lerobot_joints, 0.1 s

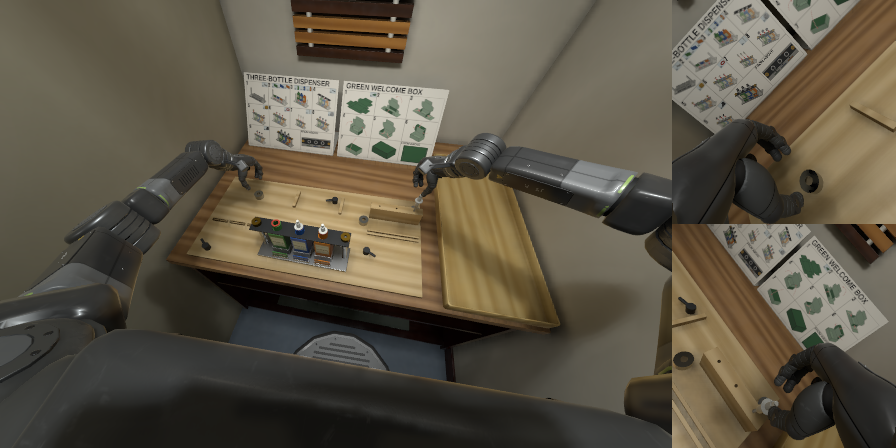R joints 85 42 -101 89 -117 45 -140, 574 -176 194, 0 0 -100, 94 34 0, 24, tips 15 27 125, 24 67 126, 6 66 126, -10 40 66, -22 39 59. L joints 53 43 -51 52 73 -46 -18, 616 403 97, 0 0 -100, -97 24 0, 48, tips 15 -16 124, 24 -78 125, 6 -78 125, -10 -40 66, -21 -39 59. Torso joints 368. Base. Camera 66 11 689, 56 8 -82, 15 -99 0
{"right_j1.pos": 85.3, "right_j2.pos": 42.2, "right_j3.pos": -100.7, "right_j4.pos": 89.0, "right_j5.pos": -117.0, "right_j6.pos": 44.6, "right_j7.pos": -140.2, "right_grip.pos": 25, "right_thumb_x.pos": 14.9, "right_thumb_y.pos": 27.0, "right_thumb_z.pos": 124.5, "right_index_x.pos": 23.7, "right_index_y.pos": 66.6, "right_index_z.pos": 125.5, "right_middle_x.pos": 6.4, "right_middle_y.pos": 66.1, "right_middle_z.pos": 125.5, "right_ring_x.pos": -10.2, "right_ring_y.pos": 40.5, "right_ring_z.pos": 65.8, "right_little_x.pos": -21.8, "right_little_y.pos": 38.7, "right_little_z.pos": 59.4, "left_j1.pos": 52.5, "left_j2.pos": 42.7, "left_j3.pos": -51.1, "left_j4.pos": 51.5, "left_j5.pos": 73.0, "left_j6.pos": -45.8, "left_j7.pos": -17.6, "left_grip.pos": 50, "left_thumb_x.pos": 14.9, "left_thumb_y.pos": -15.6, "left_thumb_z.pos": 124.3, "left_index_x.pos": 23.7, "left_index_y.pos": -78.4, "left_index_z.pos": 125.4, "left_middle_x.pos": 6.1, "left_middle_y.pos": -78.1, "left_middle_z.pos": 125.2, "left_ring_x.pos": -9.6, "left_ring_y.pos": -40.1, "left_ring_z.pos": 65.8, "left_little_x.pos": -21.0, "left_little_y.pos": -39.1, "left_little_z.pos": 59.4, "t1.pos": 368.5, "forward.pos": 0.0, "left.pos": 0.0, "turn_left.pos": 0.0}

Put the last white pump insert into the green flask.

{"right_j1.pos": 84.3, "right_j2.pos": 42.3, "right_j3.pos": -100.8, "right_j4.pos": 86.1, "right_j5.pos": -115.8, "right_j6.pos": 42.8, "right_j7.pos": -142.6, "right_grip.pos": 26, "right_thumb_x.pos": 14.9, "right_thumb_y.pos": 27.1, "right_thumb_z.pos": 124.8, "right_index_x.pos": 23.7, "right_index_y.pos": 66.6, "right_index_z.pos": 125.6, "right_middle_x.pos": 6.4, "right_middle_y.pos": 66.7, "right_middle_z.pos": 125.7, "right_ring_x.pos": -10.3, "right_ring_y.pos": 40.8, "right_ring_z.pos": 65.4, "right_little_x.pos": -21.5, "right_little_y.pos": 38.7, "right_little_z.pos": 59.5, "left_j1.pos": 52.5, "left_j2.pos": 42.7, "left_j3.pos": -51.1, "left_j4.pos": 51.6, "left_j5.pos": 73.0, "left_j6.pos": -45.8, "left_j7.pos": -17.6, "left_grip.pos": 50, "left_thumb_x.pos": 14.3, "left_thumb_y.pos": -15.3, "left_thumb_z.pos": 124.3, "left_index_x.pos": 23.7, "left_index_y.pos": -79.1, "left_index_z.pos": 125.5, "left_middle_x.pos": 6.1, "left_middle_y.pos": -77.8, "left_middle_z.pos": 125.2, "left_ring_x.pos": -9.6, "left_ring_y.pos": -40.2, "left_ring_z.pos": 65.8, "left_little_x.pos": -20.8, "left_little_y.pos": -39.0, "left_little_z.pos": 59.4, "t1.pos": 368.5, "forward.pos": -0.2, "left.pos": -0.2, "turn_left.pos": 0.0}
